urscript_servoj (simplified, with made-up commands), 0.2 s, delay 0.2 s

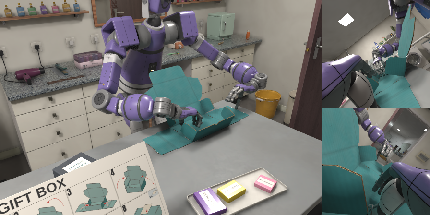R joints 49 35 -32 97 91 -69 -62, 440 -59 866, 2 34 -94, 2 94 34, 30, tips 15 22 124, 21 67 125, 4 68 125, -13 68 122. L joints 42 49 -21 75 133 -85 -97, 426 228 892, 3 -68 -73, -3 73 -68, 91, tips 15 10 123, 21 -95 127, 4 -98 126, -12 -99 122. Torso joints 447. Base. Camera 1214 -752 1467, -74 51 -44, 58 82 -3
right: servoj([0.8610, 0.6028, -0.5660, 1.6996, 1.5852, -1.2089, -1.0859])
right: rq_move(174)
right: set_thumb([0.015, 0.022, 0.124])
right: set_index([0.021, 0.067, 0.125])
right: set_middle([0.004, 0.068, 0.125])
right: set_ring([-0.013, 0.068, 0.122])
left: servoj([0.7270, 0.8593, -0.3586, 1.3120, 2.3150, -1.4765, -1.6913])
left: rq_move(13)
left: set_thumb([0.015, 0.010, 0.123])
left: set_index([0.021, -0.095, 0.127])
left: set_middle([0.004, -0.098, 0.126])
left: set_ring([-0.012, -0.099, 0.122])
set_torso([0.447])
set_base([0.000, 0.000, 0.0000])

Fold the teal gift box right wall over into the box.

right: servoj([0.8476, 0.5867, -0.5727, 1.6611, 1.5858, -1.2010, -1.1288])
right: rq_move(119)
right: set_thumb([0.012, 0.002, 0.125])
right: set_middle([0.003, 0.068, 0.125])
left: servoj([0.7240, 0.8745, -0.3360, 1.3925, 2.3346, -1.4468, -1.6223])
left: rq_move(46)
left: set_thumb([0.016, -0.004, 0.126])
left: set_index([0.020, -0.099, 0.126])
left: set_middle([0.004, -0.096, 0.126])
left: set_ring([-0.012, -0.096, 0.122])
set_torso([0.446])
set_base([0.000, 0.000, -0.0001])
